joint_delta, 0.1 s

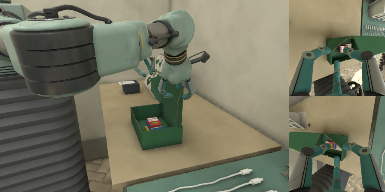R joints 74 71 -70 104 -105 75 -40, 523 -331 242, 36 42 -83, -55 -63 -55, 38, tips 0 -27 147, 23 14 147, -23 14 147. L joints 78 27 -72 94 -122 82 -26, 574 3 242, 22 -51 -83, 33 -77 55, 39, tips 0 28 146, 24 -14 146, -24 -14 146. Torso joints 420. Base. Camera 194 -819 441, 37 87 -34, 92 -40 -3

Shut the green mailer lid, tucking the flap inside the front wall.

R536494506488498554512534t500483500i516509500m484509500 L532494504483518533511533t500517500i515491500m485491500 B500500500
